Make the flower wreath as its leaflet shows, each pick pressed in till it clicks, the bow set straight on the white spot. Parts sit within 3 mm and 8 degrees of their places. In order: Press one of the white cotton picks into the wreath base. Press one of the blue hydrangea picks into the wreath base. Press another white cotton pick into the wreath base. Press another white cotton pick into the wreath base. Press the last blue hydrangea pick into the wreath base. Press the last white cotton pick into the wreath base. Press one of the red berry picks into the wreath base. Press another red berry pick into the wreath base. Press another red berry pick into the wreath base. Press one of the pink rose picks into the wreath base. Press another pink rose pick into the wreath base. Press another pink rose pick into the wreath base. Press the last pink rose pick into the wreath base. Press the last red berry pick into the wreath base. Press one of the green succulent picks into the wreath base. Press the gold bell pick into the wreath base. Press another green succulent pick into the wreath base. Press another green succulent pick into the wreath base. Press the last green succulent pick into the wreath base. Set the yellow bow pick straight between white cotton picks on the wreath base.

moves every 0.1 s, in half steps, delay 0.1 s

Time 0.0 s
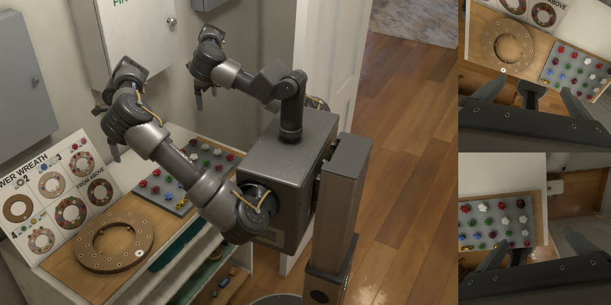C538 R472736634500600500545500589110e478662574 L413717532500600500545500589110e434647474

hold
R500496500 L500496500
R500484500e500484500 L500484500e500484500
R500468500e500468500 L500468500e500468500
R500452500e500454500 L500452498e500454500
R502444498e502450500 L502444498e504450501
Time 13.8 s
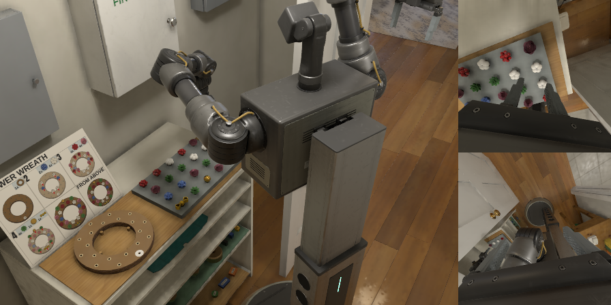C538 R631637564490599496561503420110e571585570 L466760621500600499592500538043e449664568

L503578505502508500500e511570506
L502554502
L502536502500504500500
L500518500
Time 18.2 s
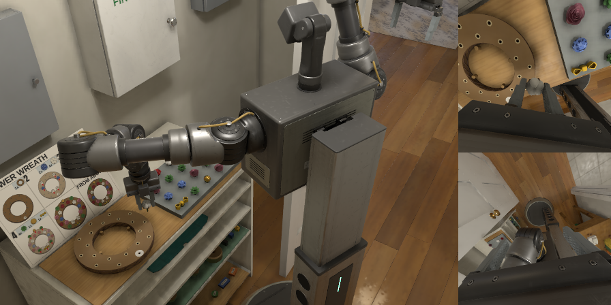C538 R631636563490599496561503420110e571585570 L421767516501600500595499533033e400671469

L453504392
L453514392
L456524399
L463536415
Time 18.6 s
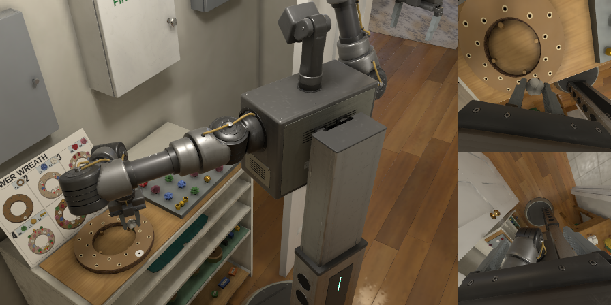C538 R631636563490599496561503420110e571585569 L412769495501600500595499533033e409676442

L472544441
L484542470
L494532489
L500516500
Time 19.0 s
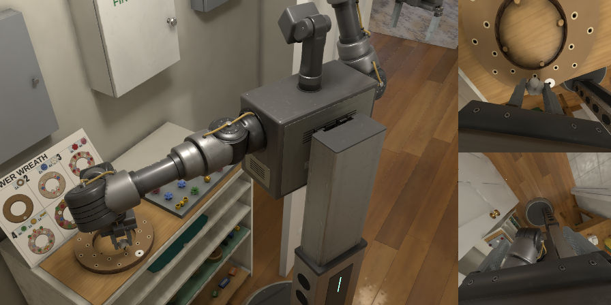C538 R631636563490599496561503420110e571585569 L407777484500600500594500533033e415679432

L502506500
hold
hold
hold
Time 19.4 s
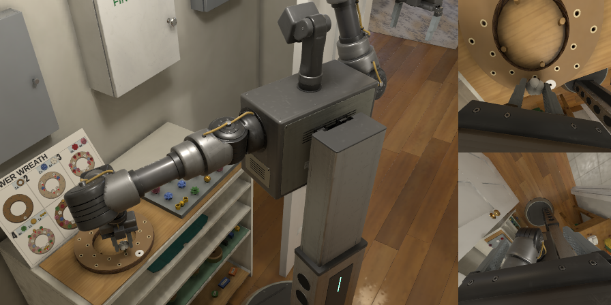C538 R631636563490599496561503420110e571585569 L407779484500600500594500533033e415679433

L500502502
L500506502
L500510500
L500512500
L500512502
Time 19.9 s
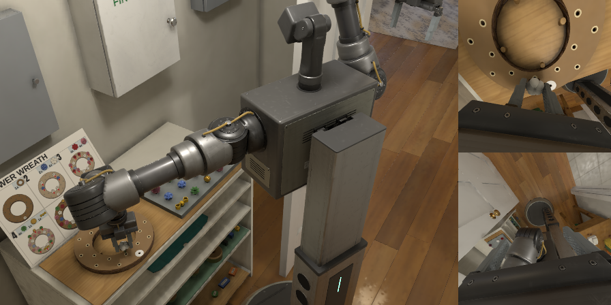C538 R631636563490599496561503420110e571585569 L407780484500600500594500533033e414679433

L500512502
L500512500
L500512500
L500512500
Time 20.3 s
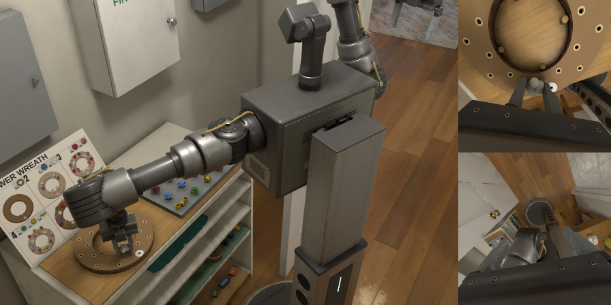C538 R631636563490599496561503420110e571585569 L407782484500600499594500533033e413678435

L500512500
L500512502
L502512502
L502510502
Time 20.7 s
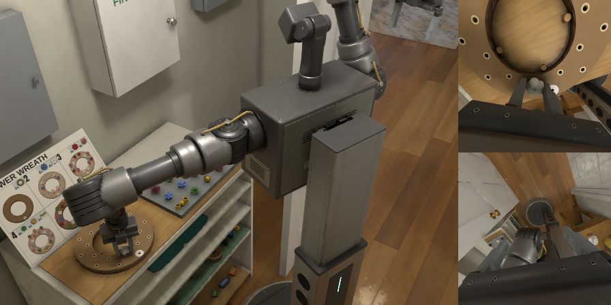C538 R631636563490599496561503420110e571585569 L407785484500600500594500533033e413679436

L500508500
hold
hold
hold
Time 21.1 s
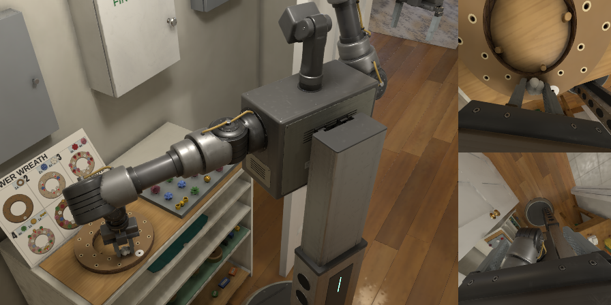C538 R632637563490599496561503420110e571585569 L407786484500600500594500533033e412679437

L498502500
hold
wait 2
L500500500
hold
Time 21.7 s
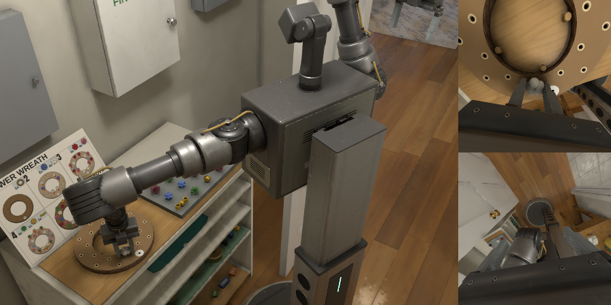C538 R631637563490599496561503420110e571585569 L407786484500600500594500533033e412679437

hold
hold
L500500500500500500514
L500500500500500500510
hold
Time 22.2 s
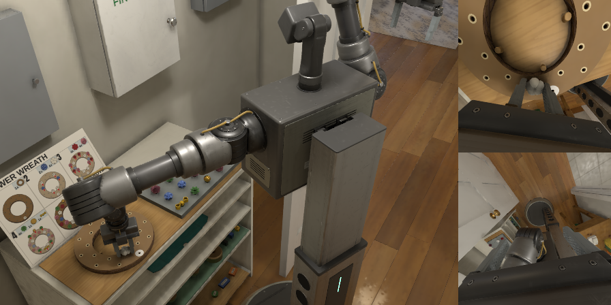C538 R631636563490599496561503420110e571585569 L407786484500600500594500533033e412679437

hold
hold
L500490500
L500476502
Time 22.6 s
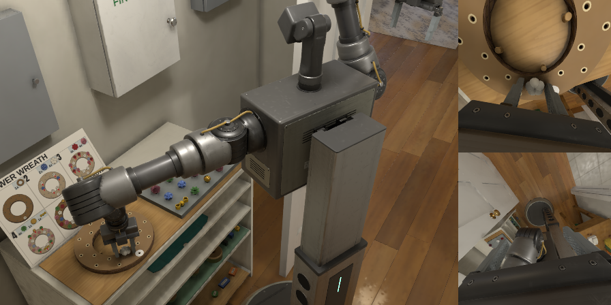C538 R631636563490599496561503420110e571585569 L407786484500600500594500533043e412679437

L504456511
L513440527
L523442554500504500500
L536460581500508500500
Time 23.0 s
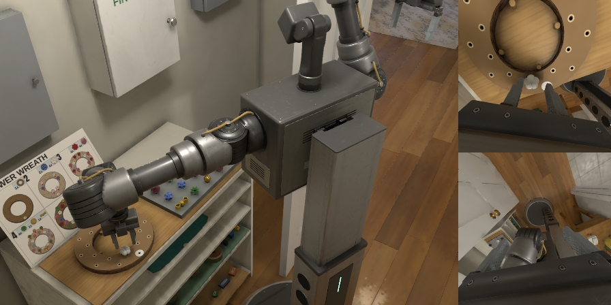C538 R631636563490599496561503420110e571585569 L408776488500600500595500533043e414678435

L545478599500516500500
L547490606498522500500
L549496608498526500500
L549500606500528498500
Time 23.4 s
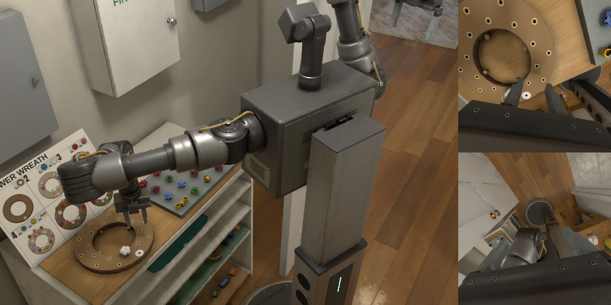C538 R631636563490599496561503420110e571585569 L417772507499600499598501521043e405676451

L550500604500528498500
L548500604500528498500
L549502606502528500500
L548508604502526500500
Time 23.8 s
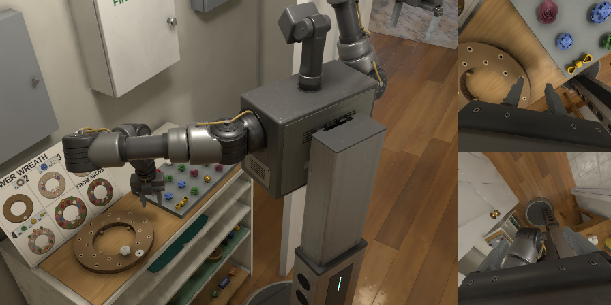C538 R631636563490599496561503420110e571585569 L426772528500600499600500502043e399675479

L543514595500526500500
L535520579500526500500e514508599
L525522554500524500500
L514522532502520500500
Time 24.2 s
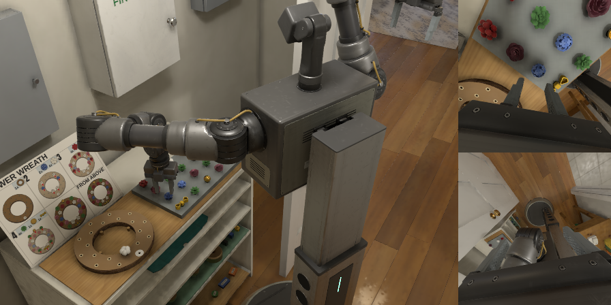C538 R631637564490599496561503420110e571585569 L434776546500600499599500484043e401677503

L505516513502512500500
L501508504502506500500
hold
hold
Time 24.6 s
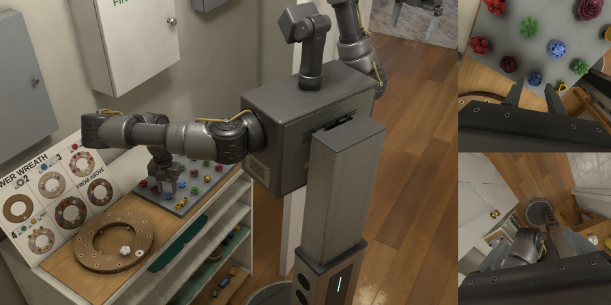C538 R631636563490599496561503420110e571585569 L435778549500600500597500476043e402679508

hold
L500524498
L498544498
L498546498
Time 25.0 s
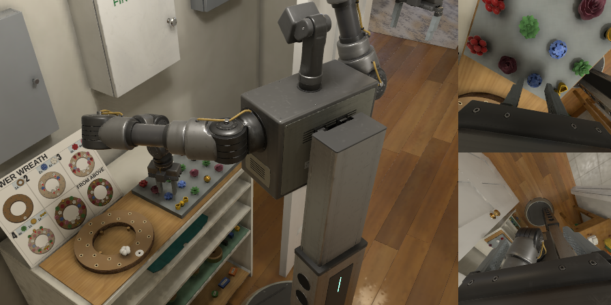C538 R631637563490599496561503420110e571585569 L436781549500600500597500476043e402680508

L498530500
L500514500
hold
L502498502500500500500
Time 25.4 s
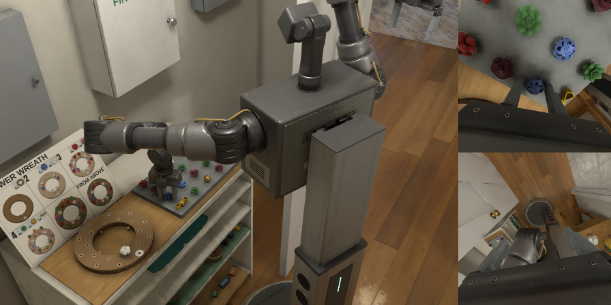C538 R631636563490599496561503420110e571585569 L435787549500600500597500476043e403685509

L500498500500500500460
L500500500500500500460
L500500500500500500460
L500500500500500500465
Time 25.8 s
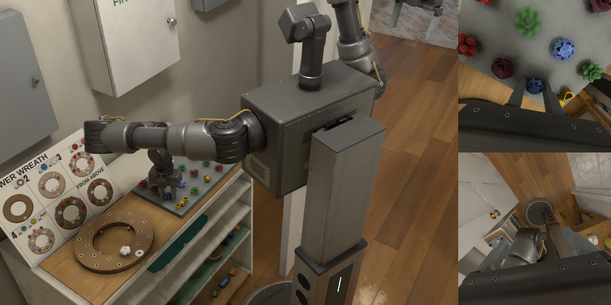C538 R631636563490599496561503420110e571585569 L435786549500600500597500476034e403685509

L500498500
L500482500
L498462500
L491440492
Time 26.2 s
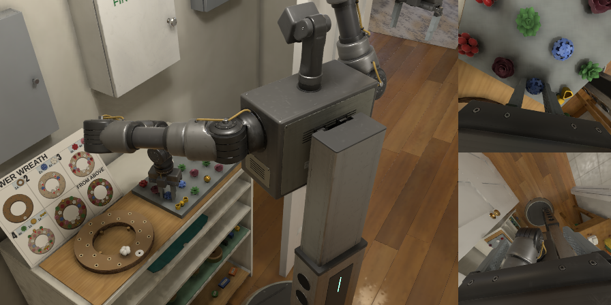C538 R631636563490599496561503420110e571585569 L435784549500600500597500476033e403684509

L482428478e489448465
L464432456e485448434
L448444436
L433464420
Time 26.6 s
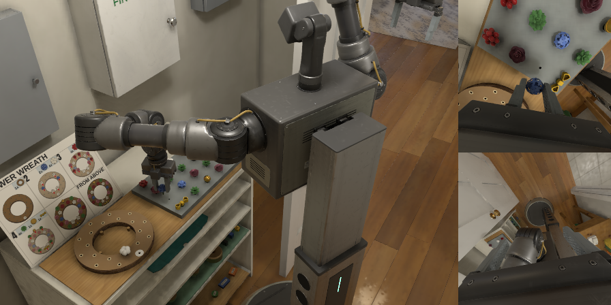C538 R631637564490599496561503420110e571585570 L430771543500600500597501476033e400675501

L430480416
L426494413
L428498415
L428500415
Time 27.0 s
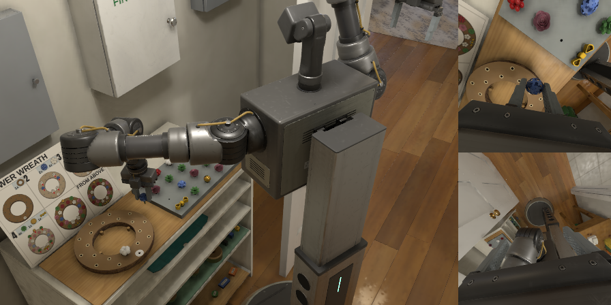C538 R631636563490599496561503420110e571585570 L416767526500600500597500476033e399673477

L428500415
L428500415
L426500413
L428502415
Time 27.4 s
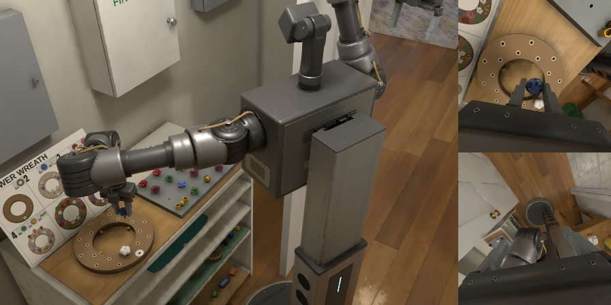C538 R631637563490599496560503420110e571585570 L402767509500600500597500476033e404674456

L428504415
L430514416
L433524420
L444538435
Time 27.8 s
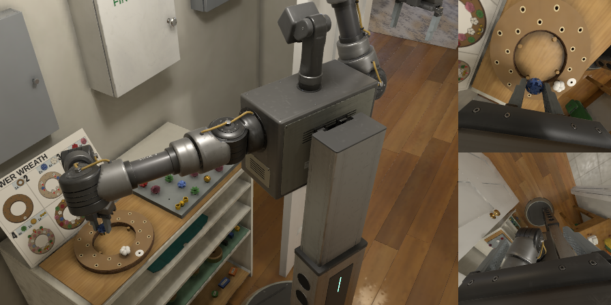C538 R631636563490599496561503420110e571585570 L388769492500600500597500476033e409676442

L460546455
L479542475
L493530492
L500516500500500500500
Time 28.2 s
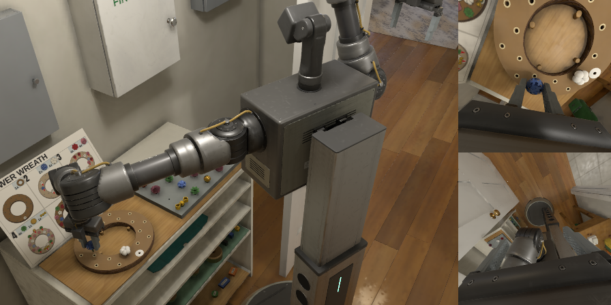C538 R631636563490599496561503420110e571585570 L380778484500600500597500476033e410677440

L502506500
hold
hold
hold
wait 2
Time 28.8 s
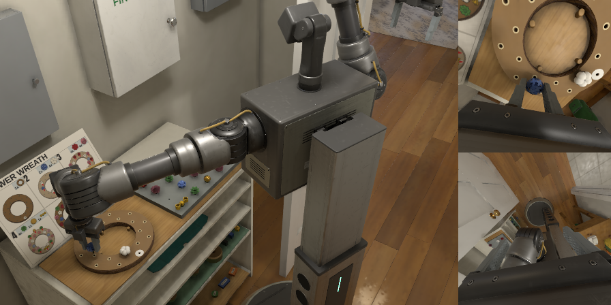C538 R631636563490599496561503420110e571585570 L381779484500600500597500476033e410677441

L502498502
hold
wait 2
L500502500
L500508500
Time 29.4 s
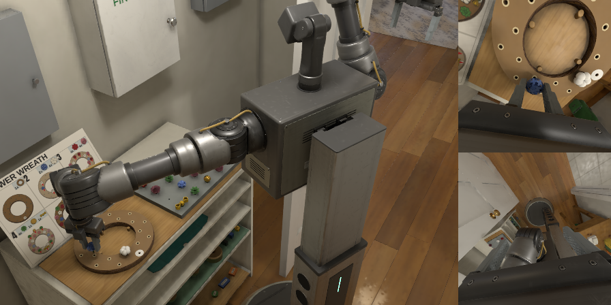C538 R631636563490599496561503420110e571585570 L381779484500600500597500476033e410677441

L500512500
L500512498
L500512498
L500512500
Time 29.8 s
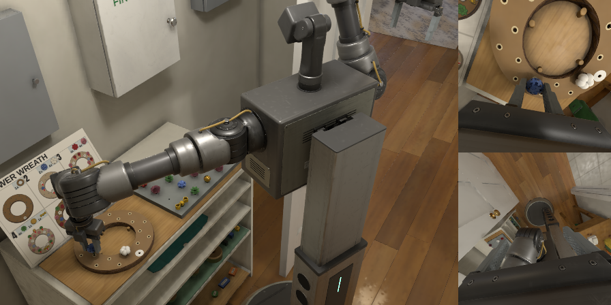C538 R631636563490599496561503420110e571585570 L381781484500600500597500476033e409678442

L500512500
L500510500
L502512500
L502512500
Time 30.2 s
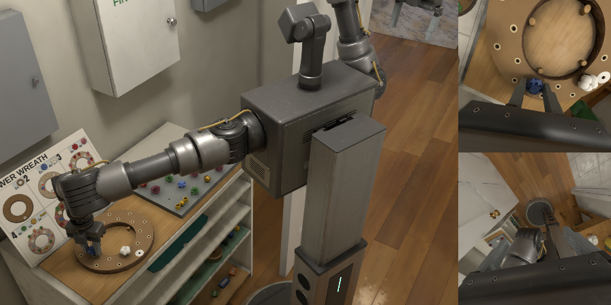C538 R631636563490599496561503420110e571585570 L380783484500600500597500476033e409678443

L500512500
L500512502
L500510500
L502506500
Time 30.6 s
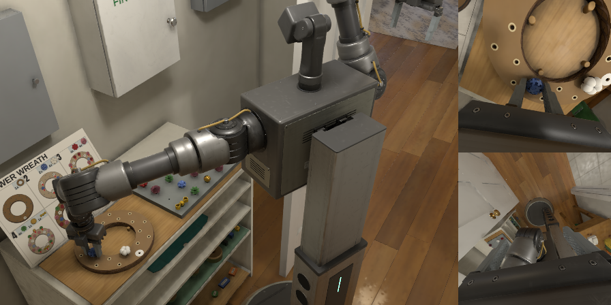C538 R631636563490599496561503420110e571585570 L381786484500600500597500476033e408679444

hold
hold
L498500500500500500500
hold
hold
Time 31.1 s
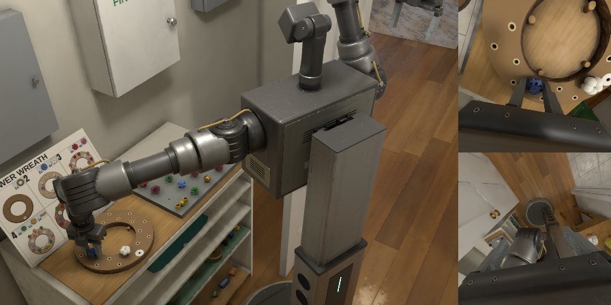C538 R631637563490599496560503420110e571585570 L380786484500600500597500476033e408679444

hold
L500502500500500500514
L500502500500500500510
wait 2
L500498500
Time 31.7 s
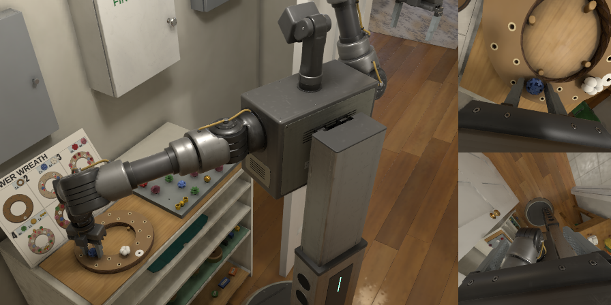C538 R631637563490599496561503420110e571585570 L380786484500600500597500476043e408679444

L502486500
L504470503
L507452514
L512438529
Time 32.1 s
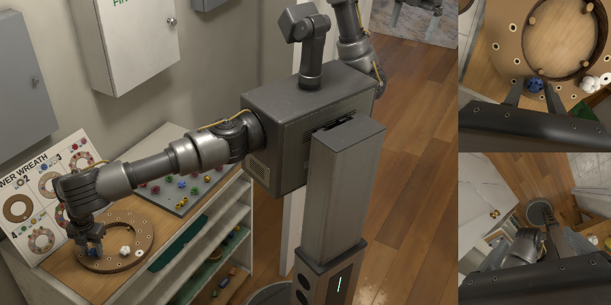C538 R631636563490599496561503420110e571585570 L381784484500600500597500476043e409678443

L525444556
L536462581
L544480601
L545492606
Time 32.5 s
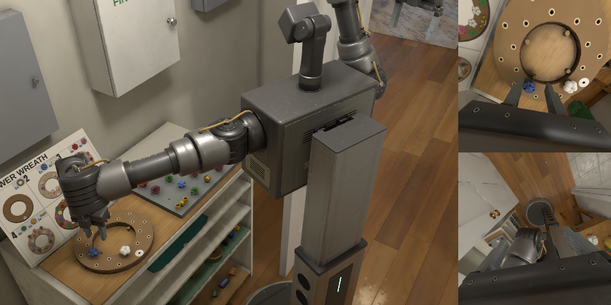C538 R631636563490599496561503420110e571585570 L385773494499600500597501476043e408677445

L547498606
L548498604e472496592
L548498602e476494595
L546500604
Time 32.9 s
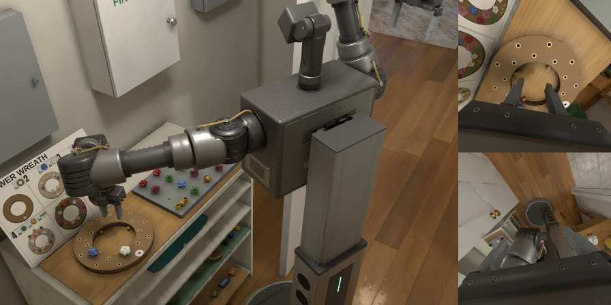C538 R631636563490599496561503420110e571585570 L394772515500600500597500476043e402677461

L548500604
L546500604
L546500604
L546500604
